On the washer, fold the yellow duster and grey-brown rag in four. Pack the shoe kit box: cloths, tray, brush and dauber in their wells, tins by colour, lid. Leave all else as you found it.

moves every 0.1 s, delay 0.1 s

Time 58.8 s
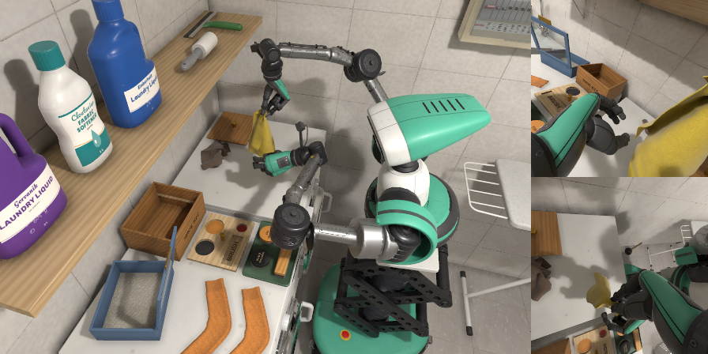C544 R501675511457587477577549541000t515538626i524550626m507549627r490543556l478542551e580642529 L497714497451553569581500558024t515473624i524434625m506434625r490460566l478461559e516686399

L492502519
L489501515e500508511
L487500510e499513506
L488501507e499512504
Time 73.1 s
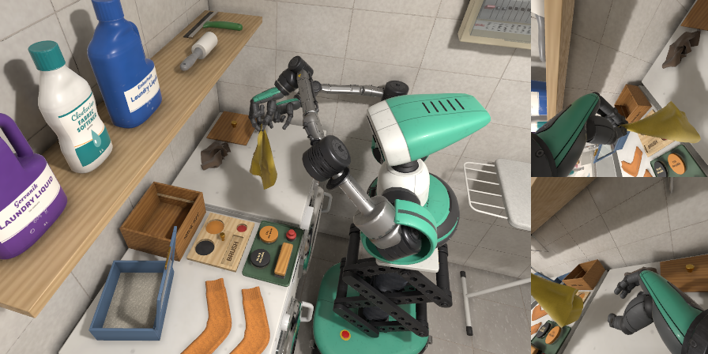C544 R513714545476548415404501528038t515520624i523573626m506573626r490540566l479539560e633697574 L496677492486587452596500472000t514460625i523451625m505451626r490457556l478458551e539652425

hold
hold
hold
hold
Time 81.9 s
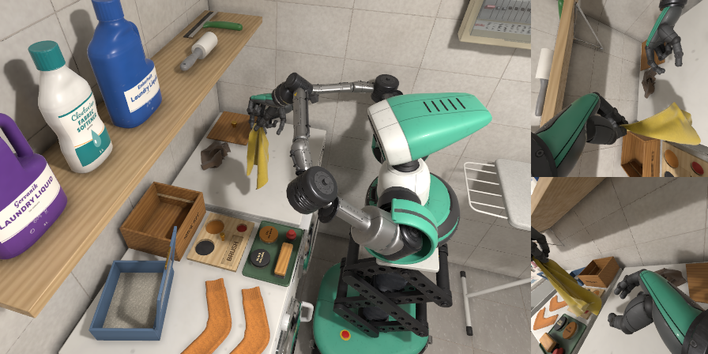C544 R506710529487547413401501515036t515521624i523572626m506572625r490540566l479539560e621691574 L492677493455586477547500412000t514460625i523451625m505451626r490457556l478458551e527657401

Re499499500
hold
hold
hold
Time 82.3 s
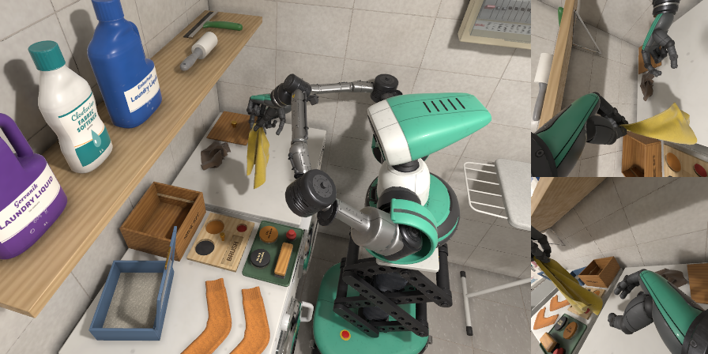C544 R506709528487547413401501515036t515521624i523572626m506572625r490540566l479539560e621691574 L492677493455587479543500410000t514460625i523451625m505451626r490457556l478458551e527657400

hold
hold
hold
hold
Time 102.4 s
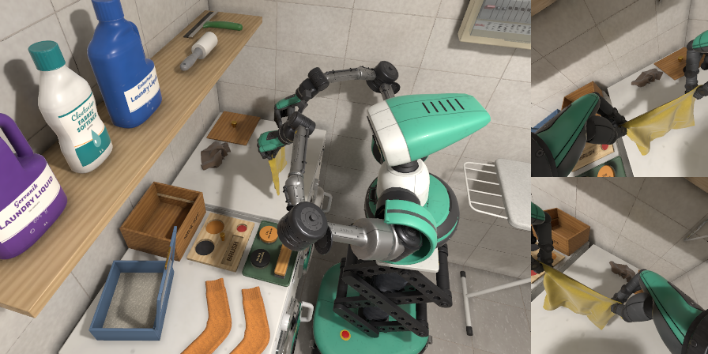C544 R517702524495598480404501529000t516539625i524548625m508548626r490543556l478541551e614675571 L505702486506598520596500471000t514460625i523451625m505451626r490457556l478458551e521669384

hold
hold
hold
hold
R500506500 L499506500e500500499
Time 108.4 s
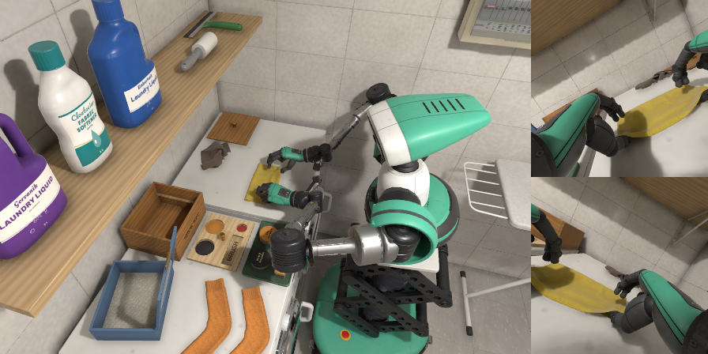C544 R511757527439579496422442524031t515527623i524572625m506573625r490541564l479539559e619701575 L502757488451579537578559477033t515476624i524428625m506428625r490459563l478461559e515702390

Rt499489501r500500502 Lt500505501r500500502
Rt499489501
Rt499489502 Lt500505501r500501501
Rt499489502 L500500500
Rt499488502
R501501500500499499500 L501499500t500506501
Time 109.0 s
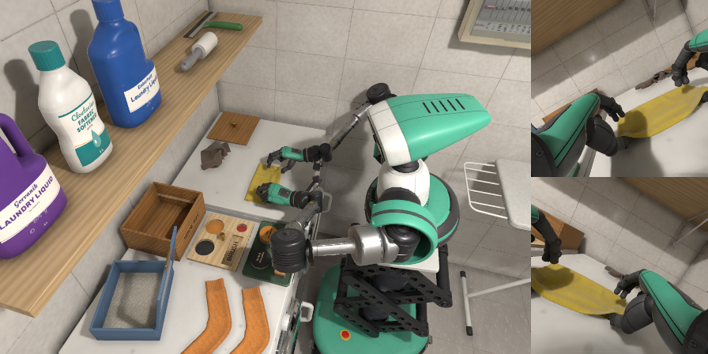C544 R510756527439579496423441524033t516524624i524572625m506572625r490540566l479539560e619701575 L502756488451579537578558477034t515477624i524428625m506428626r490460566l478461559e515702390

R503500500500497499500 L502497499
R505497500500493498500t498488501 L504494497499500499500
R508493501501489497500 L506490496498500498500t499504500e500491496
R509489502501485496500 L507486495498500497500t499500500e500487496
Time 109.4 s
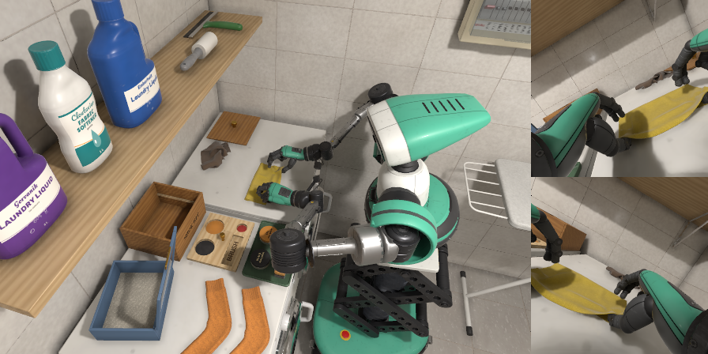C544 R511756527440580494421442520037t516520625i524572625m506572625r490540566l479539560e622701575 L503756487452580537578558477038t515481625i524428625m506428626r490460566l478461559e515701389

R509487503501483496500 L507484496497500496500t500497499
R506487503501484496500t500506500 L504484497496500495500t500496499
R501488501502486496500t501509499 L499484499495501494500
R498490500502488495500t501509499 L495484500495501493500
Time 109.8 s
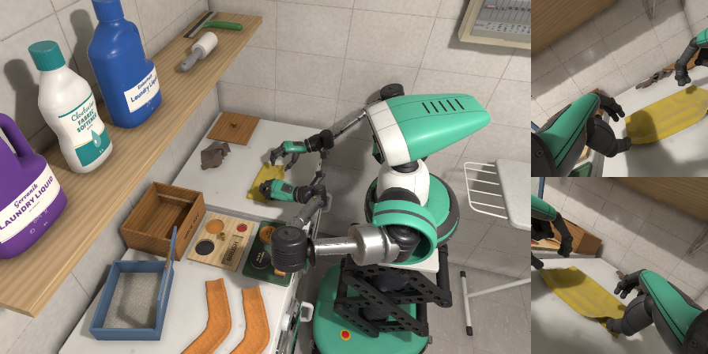C544 R515751527447583483415447502045t514513625i524572625m506572625r490540566l479539560e633701573 L505750485456584533581553474037t515480624i524428625m506428626r490460566l478461559e515697387

R496491500503489495500 L494485500495501493500
R496491500503489496500 L495484500495501493500
R496491500503489496500 L496484497495503493500e504484490
R496490501503489495500 L497484491496505494500
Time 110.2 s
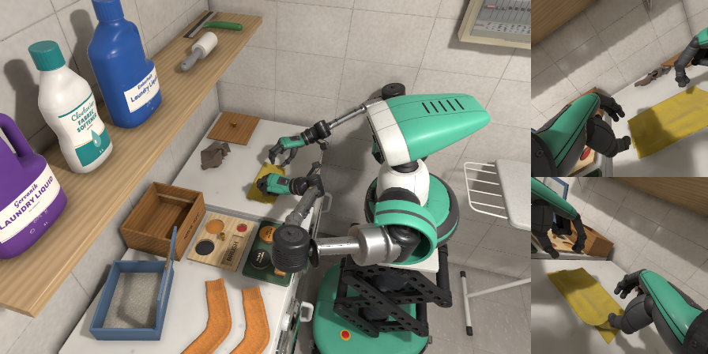C544 R514748527456587479413453486036t515521624i524572625m506572625r490540566l479539560e632700574 L503744485465589528585543470035t515479624i524428625m506428626r490460566l478461559e516692384

R496491500503488494500 L498484485498507495500
R495492499504487494500 L499485483498507495500
R495491499505487494500 L498482481498509495500
R497490500507486493500 L497476472497513494500
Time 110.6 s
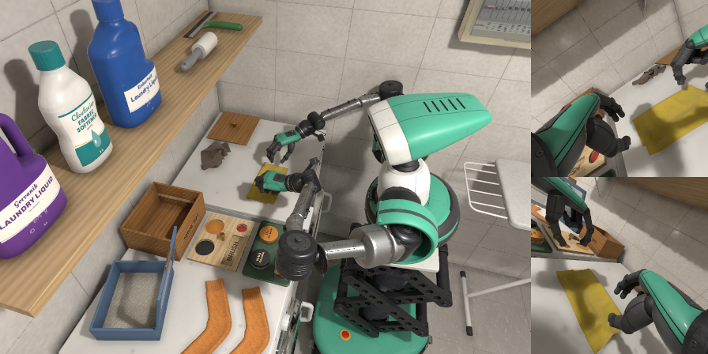C544 R512744527466591476413460470036t515521624i524572625m506572625r490540566l479539560e628697574 L503738480474593526585535461035t515478624i524428625m506428626r490460566l478461559e518687375

R498490500509485492500 L497471462497516493500
R499489500511485491500 L498467457497518492500e536492441
R499490500512485491500e486492501 L499468458497518492500e537495451
R499491501512485492500e477490499 L498470463498517492500
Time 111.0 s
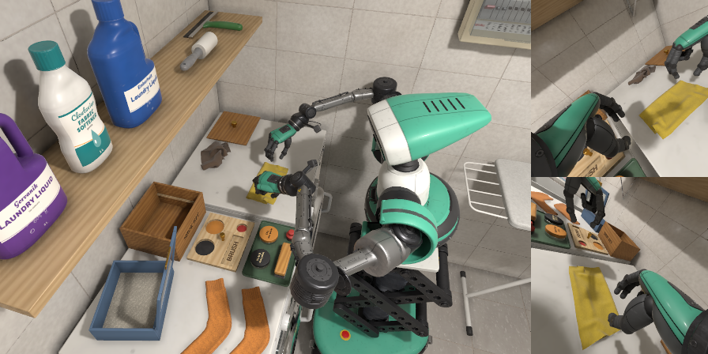C544 R512741528480596482418474450036t515521624i524572625m506572625r490540566l479539560e620693575 L502728467488596526578525443035t515478624i524428625m506428626r490460566l478461559e529684354

R499495502510485492500e476489498 L498476471498514493500
R498497502508484494500 L498485482499509496500
R498502502506483496500 L499494492499504498500
R497506501503481498500
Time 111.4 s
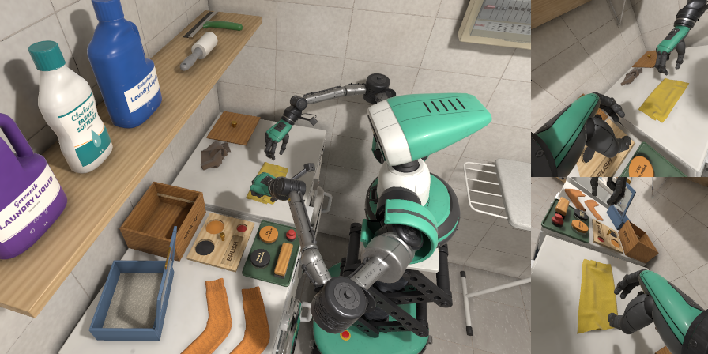C544 R512738529493599493429490430036t515521624i524572625m506572625r490540566l479539560e611690574 L502718455500597525568518429035t515478624i524428625m506428626r490460566l478461559e539684343

R496508501502480499500
R497509501501480499500 L501500500
R497508501501480499500
R497507501501482499500
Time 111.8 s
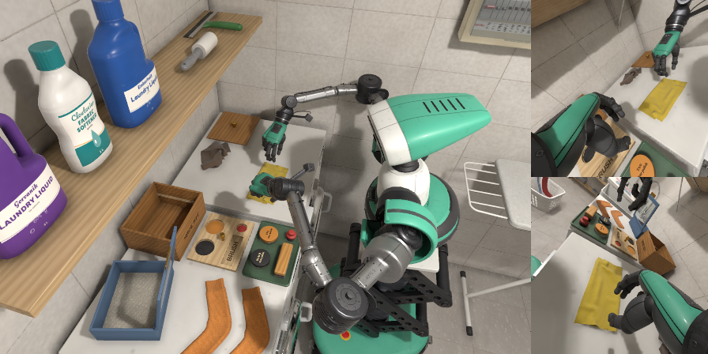C544 R511741529496600495450494414036t515521624i524572625m506572625r490540566l479539560e603690572 L502718455501597524568517428035t515478624i524428625m506428626r490460566l478461559e539684343

R497506500501484500500e483499495
R498504500501490500500 Le500500500
R499502500501495500500
hold
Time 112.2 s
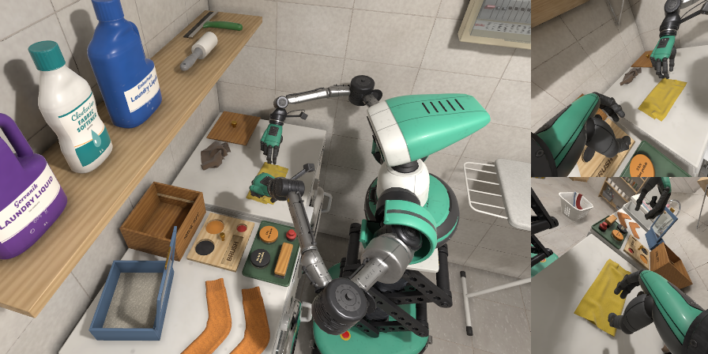C544 R510744529498600495470495405036t515521624i524572625m506572625r490540566l479539560e596690571 L502718455501597524568517428035t515478624i524428625m506428626r490460566l478461559e539685343

hold
hold
hold
R500504502t500497500i500503500m500504500
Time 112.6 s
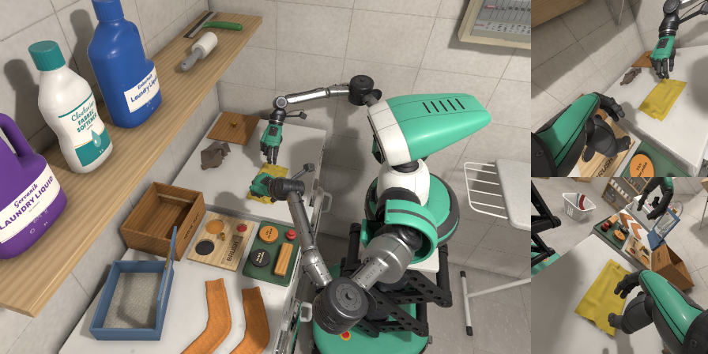C544 R510744529498600496471495404036t515521624i524572625m506572625r490540566l479539560e596690570 L502718455501597524568517428035t515478624i524428625m506428626r490460566l478461559e539684343

R501508503500501500500
R502516505501503499500t500497500
R503522506501503499500
R503525506501503500500
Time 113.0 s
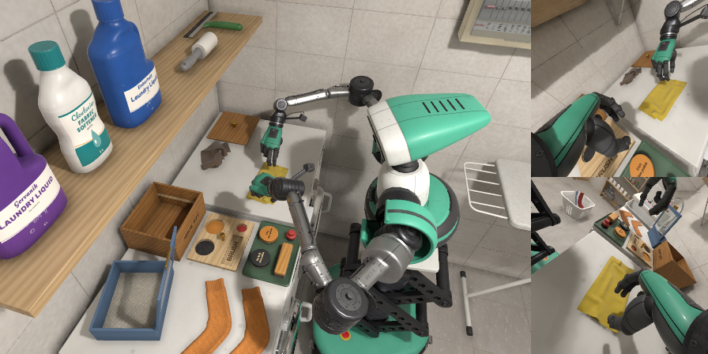C544 R510748531499600496469496405042t515518624i524575625m506576625r490540566l479539560e596691571 L502718455501597524568517428035t515478624i524428625m506428626r490460566l478461559e539684343

R502523505
R501518503500502500500
R501514501
R500509500
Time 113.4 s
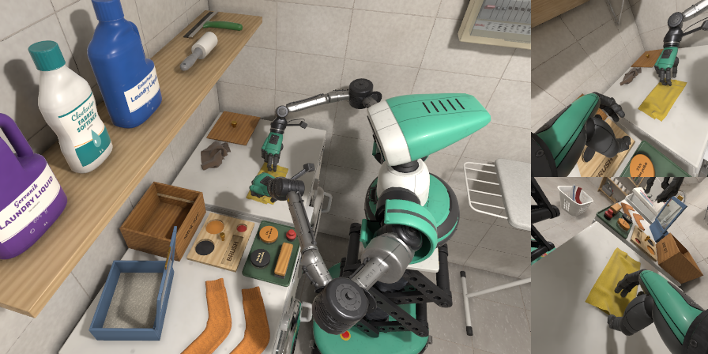C544 R511757532499600497466496406043t515518624i524575625m506576625r490540566l479539560e597694571 L502718455501597524568517428035t515478624i524428625m506428626r490460566l478461559e539684343

R500506500
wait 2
R500502500
R500504500
hold
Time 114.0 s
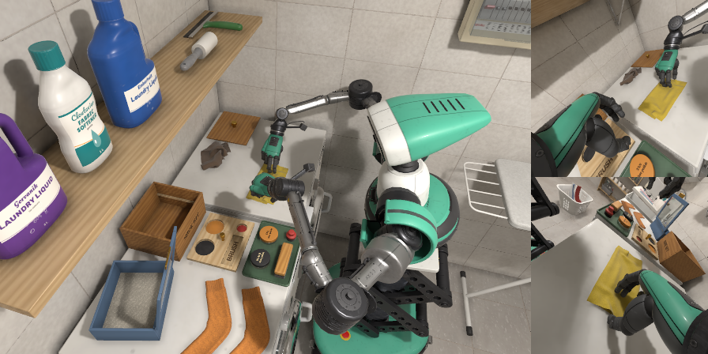C544 R511759532499600497466497406043t515518624i524575625m506576625r490540566l479539560e597695571 L502718455501597524568517428035t515478624i524428625m506428626r490460566l478461559e539684343

R501504500500500500500
hold
hold
Rt500503500i500498500m500497500
Rt500505500i500496500m500495500
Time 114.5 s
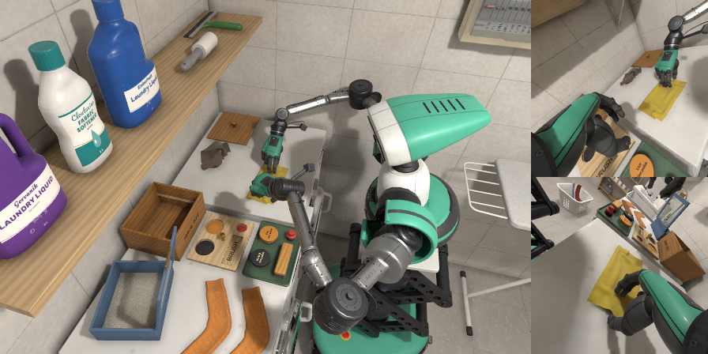C544 R511759532499600498466497406043t515518624i524575625m506576625r490540566l479539560e597695571 L502718455501597524568517428035t515478624i524428625m506428626r490460566l478461559e539684343

R500503500
R500503500i500496500m500495500
Rt500505500i500496500m500495500
Rm500495500
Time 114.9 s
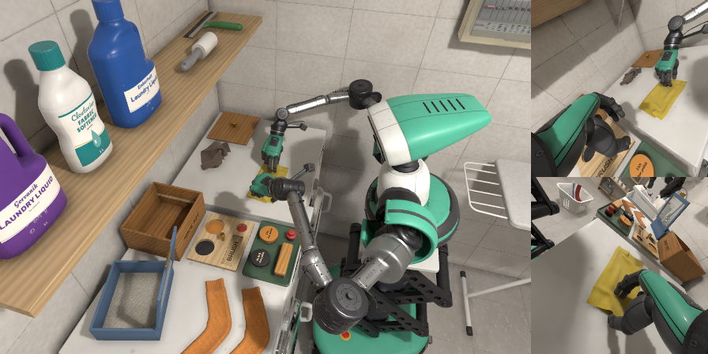C544 R511759533499600498466497406036t515519624i524570625m506570625r490540566l479539560e597695571 L502718455501597524568517428035t515478624i524428625m506428626r490460566l478461559e539684343

Rt500501500i500496500m500495500
Rm500495500
Ri500496501m500495500
Ri500496501m500495500
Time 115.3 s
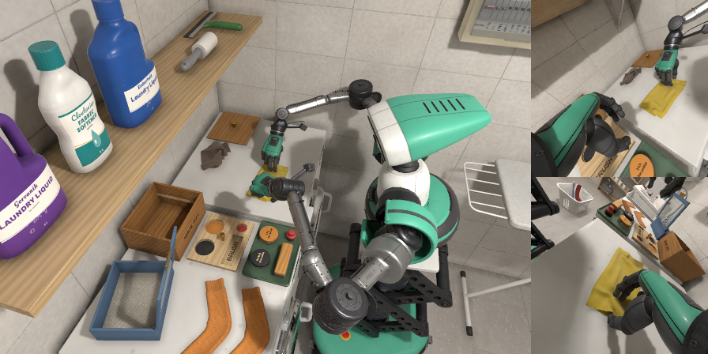C544 R511759532499600498466497406032t515519624i524566625m506564625r490540566l479539560e597695571 L502718455501597524568517428035t515478624i524428625m506428626r490460566l478461559e539684343

Rt500501500i500496500m500495500
Ri500494500m500495500
Ri500494500m500495500
Ri500495500m500495500
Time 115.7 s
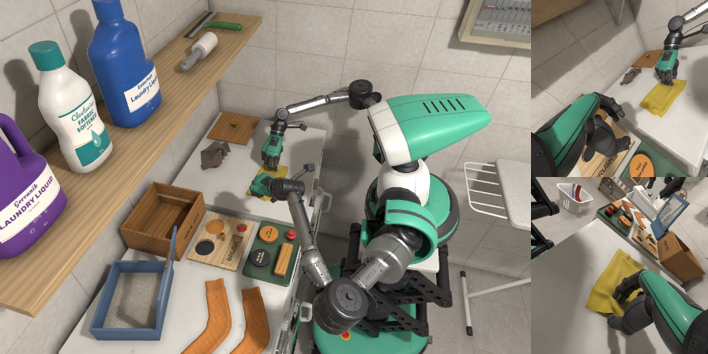C544 R511759532499600497466497406026t515518624i524560626m506558626r490540566l479539560e597695571 L502718455501597524568517429035t515478624i524428625m506428626r490460566l478461559e539684343

Ri500494500m500495500
Ri500494500m500494500
Ri500494500m500494500
Ri500494499m500494500
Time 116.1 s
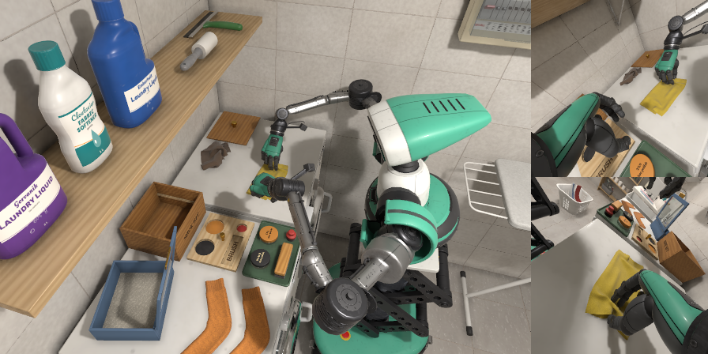C544 R511759532499600497466497406019t515518625i524553626m506552626r490540566l479539560e597695571 L502718455501597524568517429035t515478624i524428625m506428626r490460566l478461559e539684343

Rt500505499i500497499m500499499
Rt500511499i499497499m500498499r500500499l500500499
Rt501516498i498496499m500497498r500500497l500500497
Rt501518497i498495498m500495497l501500497
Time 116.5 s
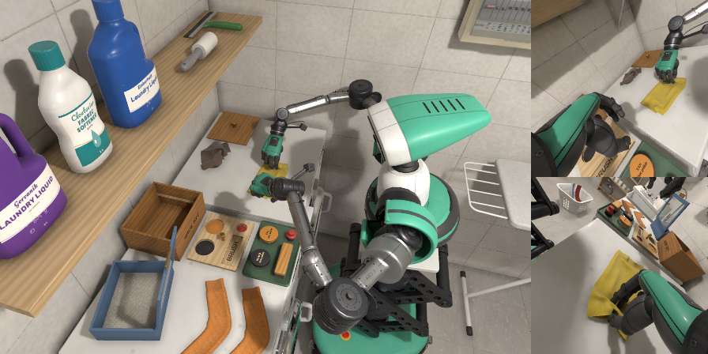C544 R511759533499600497466497406012t515522624i524548625m506548625r490540566l479539559e597695571 L502718455501597524568517428035t515478624i524428625m506428626r490460566l478461559e539684343

Rt501514497i499495498m499495498r500500497
Rt501510498i499495498m499495499r500500497l501501498
Rl500500498
Rm500495498r500500497l500500498
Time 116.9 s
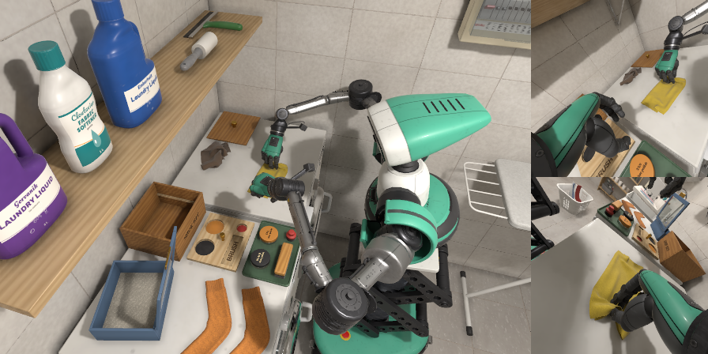C544 R511759532499600497466497406000t516531623i523545624m505545624r490540562l479540556e597695571 L502718455501597524568517428035t515478624i524428625m506428626r490460566l478461559e539684343

Rt501511498r500500497l500500498
Rl500501498
Rt500512497r500501497l500501498
Rl500501498
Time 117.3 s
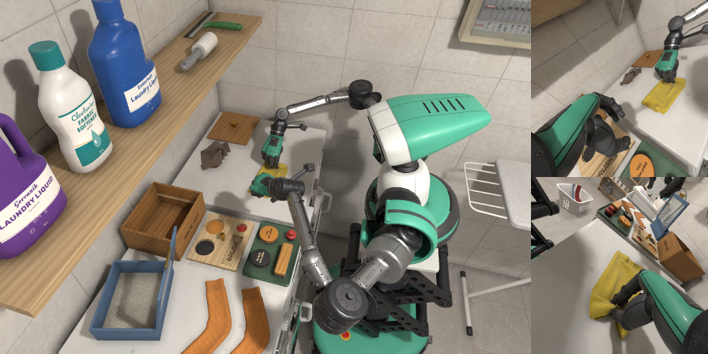C544 R511759532499600497466497406000t516531624i523546624m506545624r490541558l479540553e597695571 L502718455501597524568517428035t515478624i524428625m506428626r490460566l478461559e539684343

hold
Rr499501499l500501499
Rl500501499
Rr499501499
Rr500502499
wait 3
R500499499 L498499498502499498500
R500493498 L497498496503497496500
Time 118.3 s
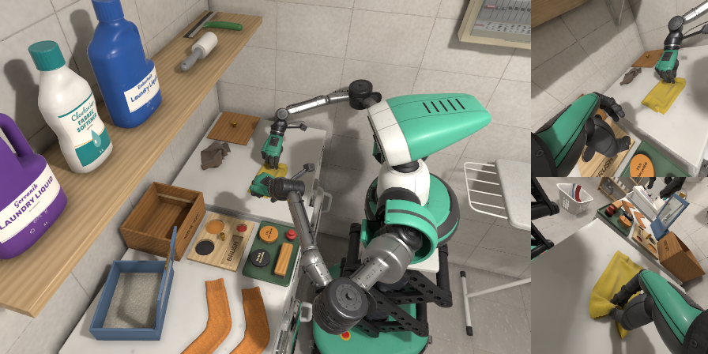C544 R511759532499600497466497406000t516531624i523546624m506545624r490543556l478542551e597695571 L502718455501597525568517429035t515478624i524428625m506428626r490460566l478461559e539684343

R498484495501500500500 L494496492506494494500
R497475490502500499500e497487498 L493495490508491491500
R494471481507500498500 L492494487511489489500
R490471473512501496500 L492495486511489488500
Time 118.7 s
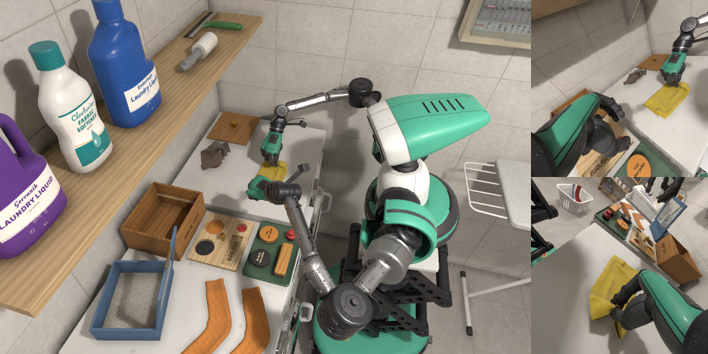C544 R510752530500600499466499406000t516531624i523546624m507545625r490543556l478542551e596693571 L500716452508594533576516437035t515478624i524428625m506428626r490460566l478461559e541686340

R486476464518501493500 L491495486511488488500
R484483458522501491500e455467470 L491495486511488488500
R483496455525501491500 L491494486512488488500
R484507455526501491500 L491494486512489489500
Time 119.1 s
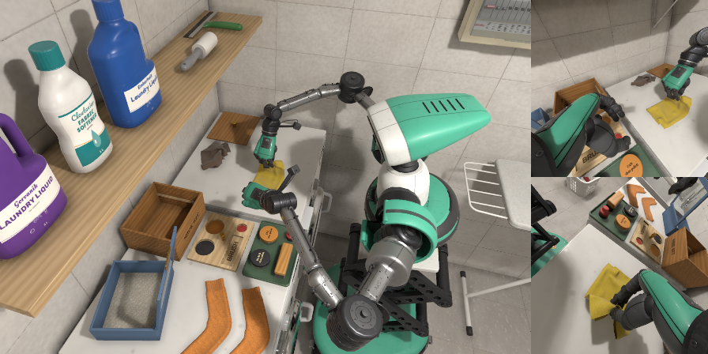C544 R505744517510596525466526410000t516531624i523546624m507545625r490543556l478542551e584682563 L497714447516585549587511452035t515478624i524428625m506428626r490460566l478461559e546689336

R485517458525500491500 L492495487511489489500
R486521463523500492500e453493442 L493495488510490489500
R490522471518500494500 L494496490508492491500
R493520478513500496500 L496497493506494494500
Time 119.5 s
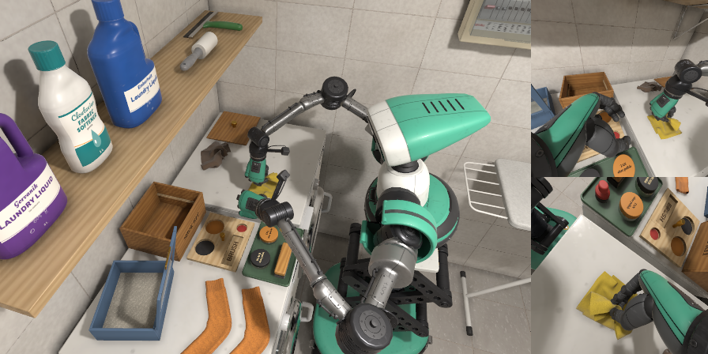C544 R499750502521581555471559424000t516531624i523546624m506545624r490543556l478542551e563676543 L493711443520574564594503467035t515478624i524428625m506428626r490460566l478461559e551692332

R496517487508500498500 L498498497503496497500
R498514493504500499500
R499508497502500500500
R499504499
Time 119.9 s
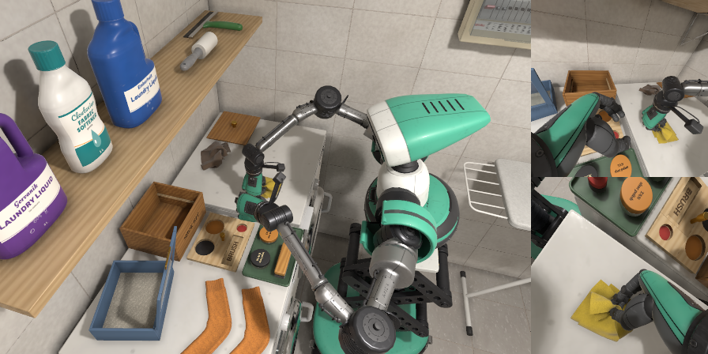C544 R498756497524574563473567431000t516531624i523546624m506545624r490543556l478542551e555678531 L492710441520571568596500472035t515478624i524428625m506428626r490460566l478461559e553693331

hold
R500500500
hold
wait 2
Rt500510497i499498499m499498498r500499501l500500501
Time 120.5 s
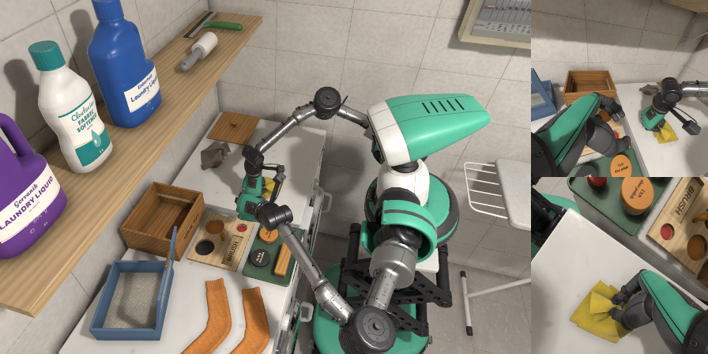C544 R497757497524574563473567431000t516531624i523546624m506545624r490543556l478542551e555679530 L492710441520571568596500472035t515478624i524428625m506428626r490460566l478461559e553693331

Rt500502499i501509502m500510501r500498503l500500503
Rt499493500i501521502m500522501r500499505l501498506
Rt499488501i502526502m500524501r500498506l501498507
Ri500519500m500519500r500499504
Ri499511499m500513501r500500502l500499503
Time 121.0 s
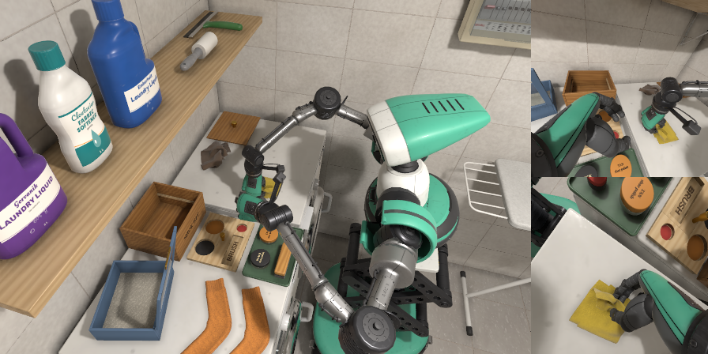C544 R497757497524574563473567431021t515527624i524563626m506561625r490542561l479540556e555679530 L492710441520571568596500472035t515478624i524428625m506428626r490460566l478461559e553693331

Ri499509499m500511501r500500502
Ri500508500m500511502r500500502
Ri500508501m500512502r500500502
Ri501507501m500512502r500500502
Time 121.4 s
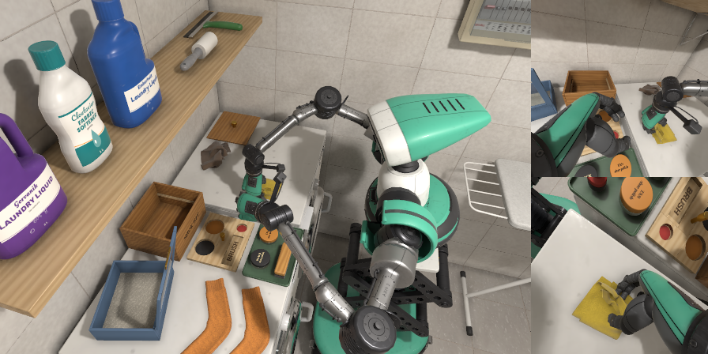C544 R498756497523574563473567431034t515520624i523570624m506568624r490541564l478539559e555679531 L493710442520571568596500471035t515478624i524428625m506428626r490460566l478461559e553693331

Ri501508501m500512502
Rm501512502r500499501
R500503499m501513502
Rm501513503
R500502498i501507502
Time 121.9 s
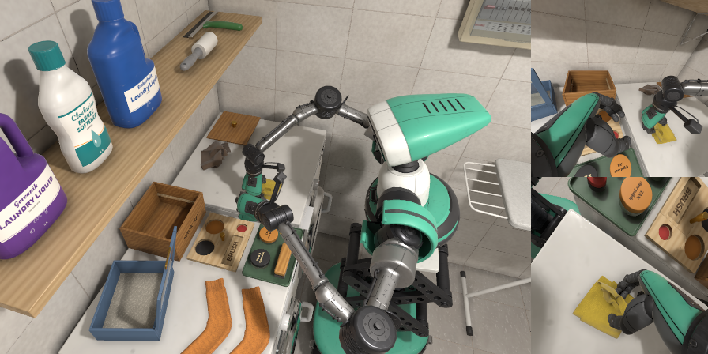C544 R497756497523574563473567431037t515520624i523572625m506571624r490540566l478539559e555679531 L493710442520571568596500472035t515478624i524428625m506428626r490460566l478461559e553693331

R499500496m500512503
R498497493e497506497
R497494490e497506496
R497489491499500500500m500507501
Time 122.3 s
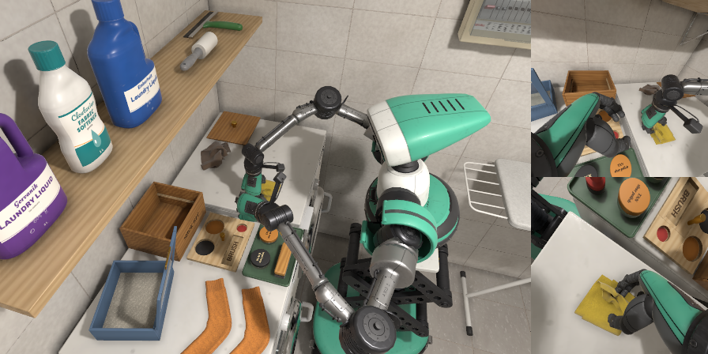C544 R497754496523574563473567431041t515520624i524576626m506577626r490540566l478539559e555679530 L493710441520571568596500472035t515478624i524428625m506428626r490460566l478461559e553693331

R498484493496499501500i500498499m500503500
R500477500491501504500i500495499m500495499
R502471509484503507500i500495499m500491498 L501499500
R500471515482507509500
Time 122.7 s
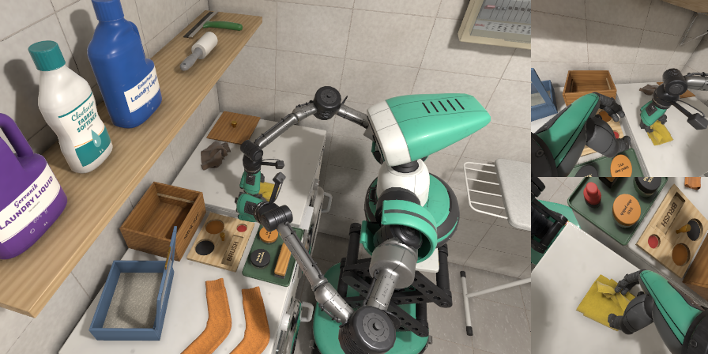C544 R496749493522578559472563427044t515520624i524576626m506582627r490540566l478539559e556678532 L492711441520571568596500472035t515478624i524428625m506428626r490460566l478461559e553693331

R496477515485511509500m500495499
R492484511488515509500e517496522
R489486508489516508500e515495517
R489486508490516508500
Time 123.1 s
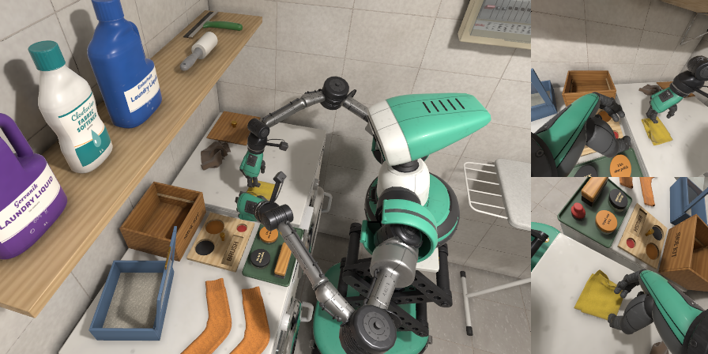C544 R494740498517591538454542421039t515520624i524574625m506574625r490540566l478539559e564677545 L493710442520571568596500471035t515478624i524428625m506428626r490460566l478461559e553693331

R490487509490516508500
R491487509490517509500
R491487509490517509500
R490486509490517509500
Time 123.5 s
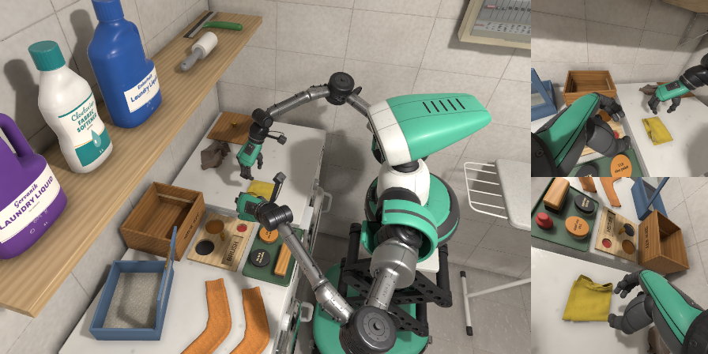C544 R490735500513597521433525430038t515520624i524574625m506573625r490540566l478539559e570676551 L493710441520571568596500472035t515478624i524428625m506428626r490460566l478461559e553693331

R490487509490516508500
R490488512491517508500
R491490517492518507500e514497510
R490494530494520506500e516495510
